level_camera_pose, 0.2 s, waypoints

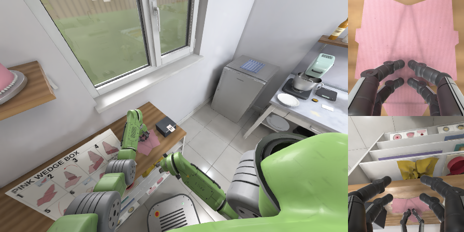R -52 726 238, -25 91 32, -79 0 -61, 50, tips 18 -33 147, 18 33 147, -18 33 147, -18 -33 147. L -231 777 432, 0 100 0, -70 0 -72, 4, tips 18 10 147, 18 -10 146, -18 -11 146, -18 10 146. Base. Camera 1654, 0 77 64, 100 0 0
R487681309475591532421500439050t500500500i500500500m500500500r500500500 L442694358500600500430500428004t500500500i500500500m500500500r500500500 B500500500

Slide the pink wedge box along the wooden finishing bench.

R487681309475592532421500439049 L442695358500600500430500428005 B500500499
